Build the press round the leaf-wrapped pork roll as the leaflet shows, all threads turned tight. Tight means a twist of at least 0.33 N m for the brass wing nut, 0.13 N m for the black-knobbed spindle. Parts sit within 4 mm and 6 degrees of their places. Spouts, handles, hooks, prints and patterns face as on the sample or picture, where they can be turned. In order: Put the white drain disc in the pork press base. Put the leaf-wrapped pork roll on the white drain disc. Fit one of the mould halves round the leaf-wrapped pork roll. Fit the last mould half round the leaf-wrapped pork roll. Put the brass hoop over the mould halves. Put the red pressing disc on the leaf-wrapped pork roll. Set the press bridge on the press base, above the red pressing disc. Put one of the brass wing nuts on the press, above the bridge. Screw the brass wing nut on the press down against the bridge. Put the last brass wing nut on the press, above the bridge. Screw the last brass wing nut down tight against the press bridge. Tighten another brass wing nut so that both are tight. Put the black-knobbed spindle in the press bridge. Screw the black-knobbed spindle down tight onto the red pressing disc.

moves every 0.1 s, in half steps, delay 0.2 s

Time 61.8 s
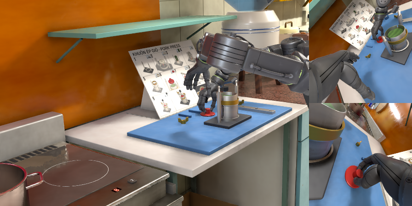C514 R554625698495600498408495461020t513524604i520557605m505556605r492534555l482533550e649566710 L540588630500600500543500410081t512516601i517406602m503405603r489405600l476407582e550542533

Rt500505499i500497499m500498499l500500499
Rt501512498i500493499m500496498r500500497l500500498
R502496499t500509498i500495499m500499498l501500498
R502480499m500497498l501500498
R502456499t500508498i499496499m500495498r500500498l501500498e497474499
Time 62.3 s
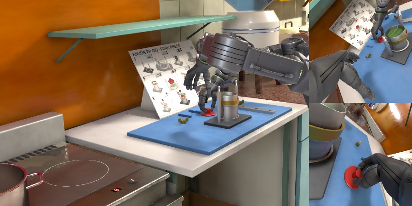C514 R554625698495600498408495461018t513524604i520555605m505553605r492534554l482533549e649566710 L540588630500600500543500410081t512516601i517406602m503405603r489405600l476407582e550542533

R504426499t501510497i499494498r500500498e500458500
R504404494r500500498l500500498e502452499
R512392486t501511497i499494499m499494498r500500498l500500498e511446501
R519392473r500500498e516438499
R530400455500502500500t501512497i499494499r500500498l500501498e525436500
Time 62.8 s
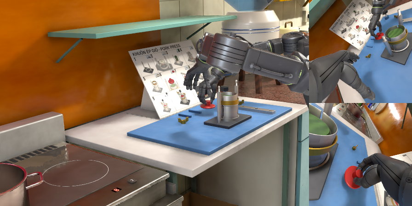C514 R554612697495600498408495461017t513524604i520554605m505553605r492534551l482533546e651557711 L540588630500600500543500410081t512516601i517406602m503405603r489405600l476407582e550542533

R539416439499504498500t501514496i499493498m500493498r500501498e529438499
R542440436499506498500t502515495i499492497m500493497l500501498
R540460441t502516495i499491497m500492497
R535474447500504500500r500501499l500501499
R533482447498504501500t501516495m500493497
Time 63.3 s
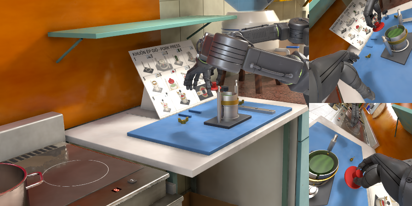C514 R561593686495600498407495463016t513524604i520554605m505552605r492535548l482534544e657544711 L540588630500600500543500410081t512516601i517406602m503405603r489405600l476407582e550542533

R539488439498504501500e518464492
R545496431500504500500e516462491
R538512442500504500500e508474491 L504498499
R526524462e499492496
R513522483
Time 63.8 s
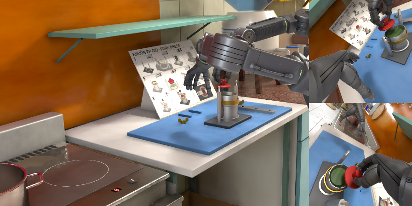C514 R569590673495600499406495466016t513524604i520554605m505552605r492536547l482535543e662536709 L540588630500600500543500410081t512516601i517406602m503405603r489405600l476407582e550542533

Rt501513496i499493498m500494498r499501499
Rt501511497i499494498m500496498
hold
hold
hold
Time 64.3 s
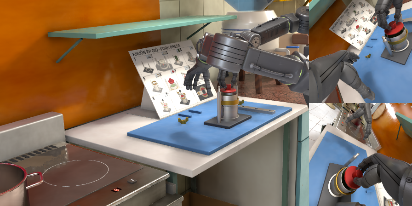C514 R571594669495600498406495467017t513524604i520554605m505553605r491536547l482535543e662536709 L540589630500600500543500410081t512516601i517406602m503405603r489405600l476407582e550542533

R502500499
hold
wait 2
R501506502497500497500
R499514503494500494500
R499518503
